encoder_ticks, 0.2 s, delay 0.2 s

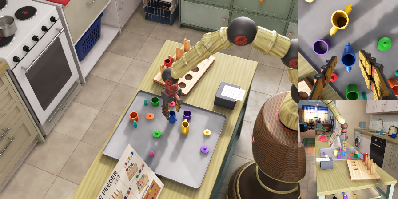R joints 11 24 35 84 0 37 43, 612 -110 85, 0 0 -100, 81 59 0, 58. Torso joints 248. Base. Camera 557 1012 1580, 9 -63 -77, -100 -6 -7
2171,2316,2442,3005,2049,2473,2534,58,248,0,0,2048

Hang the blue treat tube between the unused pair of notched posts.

2172,2333,2450,2998,2049,2455,2536,58,249,0,0,2048
